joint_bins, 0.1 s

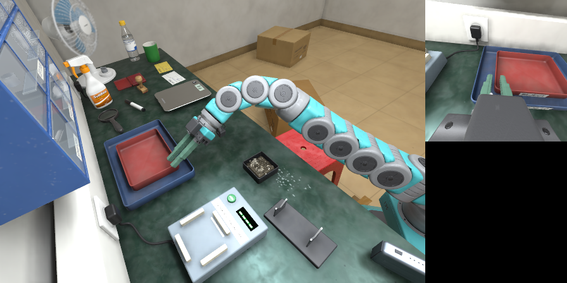R joints -20 22 14 -3 34 28 -48, 897 145 54, 61 60 -52, 70 -71 0, 17. Torso joints 198. Camera 650 488 511, 23 -67 -71, -97 -23 -10

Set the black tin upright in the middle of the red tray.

129 127 128 128 127 129 129 54 128
